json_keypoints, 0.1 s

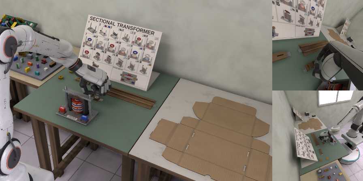R 604 -86 25, 1 -3 -100, 45 -89 3, 5, tips 25 48 155, 25 86 157, 8 62 105, -14 57 94, -30 55 84. Base. Camera -438 -604 899, 77 24 -58, 33 -94 5
{"arm": {"points": [602.5, -82.2, 145.4, 598.4, -74.7, 25.0, 609.6, -97.0, 25.8], "thumb": [24.8, 47.8, 154.6], "index": [25.5, 86.4, 156.7], "middle": [8.5, 61.7, 105.2], "ring": [-14.1, 57.1, 94.0], "little": [-30.1, 55.3, 84.2]}, "base": [0.0, 0.0, 0.000]}

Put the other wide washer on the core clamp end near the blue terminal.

{"arm": {"points": [602.7, -81.8, 133.5, 598.5, -74.4, 13.2, 609.7, -96.5, 14.0], "thumb": [24.9, 47.7, 154.6], "index": [25.4, 86.3, 156.6], "middle": [8.3, 61.8, 105.4], "ring": [-14.1, 57.1, 93.6], "little": [-29.9, 55.8, 84.1]}}
